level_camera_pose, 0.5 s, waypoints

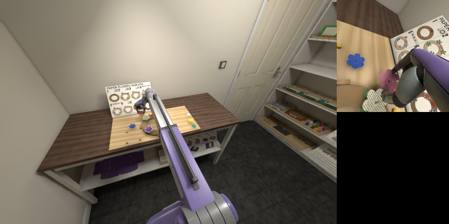R -243 609 766, 0 100 0, -94 0 33, 23, tips 15 17 122, 16 74 123, 6 35 84, -9 30 75, -18 32 68. Base. Camera 735, 0 62 78, 100 0 0
R439652441500600500406500533023t500500500i500500500m500500500r500500500l500500500 B500500500

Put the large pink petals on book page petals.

R448650443500600500403500523008t500503500i500497500m500500501r500500499l501500501
